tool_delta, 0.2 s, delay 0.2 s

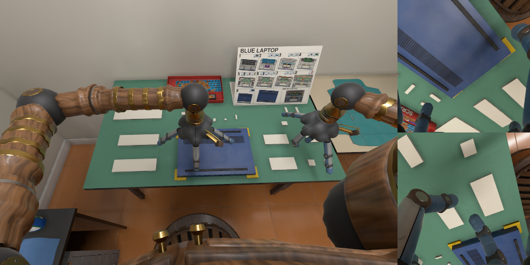R 445 695 382, 1 100 0, -93 1 -37, 34, tips 0 -26 179, 146 0 158, 0 27 178, -146 0 157. L -12 673 360, 0 100 1, 3 1 -100, 190, tips 0 105 179, 144 0 159, 0 -105 179, -145 0 157. Base. Head -10 58. Camera 816, 0 85 53, 100 0 0

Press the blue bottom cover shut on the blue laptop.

R500500500500500500499t500500500i500500500m500500500r500500501 L467511487499499500501t500500500i503500498m500500500r500500500 B500500500
